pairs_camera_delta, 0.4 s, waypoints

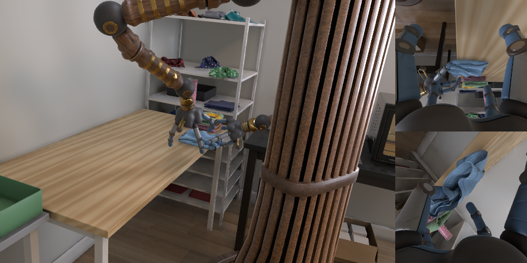R 81 23 1850, -88 24 41, -33 -93 -15, 43, tips 0 -31 179, 146 0 157, 0 31 179, -146 0 158. L -26 15 1612, 9 68 72, -91 36 -22, 195, tips 0 110 179, 110 0 179, 0 -110 179, -110 0 179. Base. Camera 1427, 9 -94 -32

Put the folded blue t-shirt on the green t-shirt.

R: position x=+2 y=+4 z=+1 rotation rx=-0.1 ry=+0.1 rz=-0.3 grip=-14 thumb thumb_x=+0 thumb_y=+8 thumb_z=+0 index index_x=+0 index_y=+0 index_z=+1 middle middle_x=+0 middle_y=-7 middle_z=+0 ring ring_x=+0 ring_y=+0 ring_z=+0 | L: position x=+0 y=+0 z=+0 rotation rx=+0.0 ry=-0.2 rz=-0.3 thumb thumb_x=+0 thumb_y=+1 thumb_z=+0 index index_x=+0 index_y=+0 index_z=+0 middle middle_x=+0 middle_y=+0 middle_z=+0 ring ring_x=+0 ring_y=+0 ring_z=+0 | base forward=+0 left=+0 turn_left=+0.0
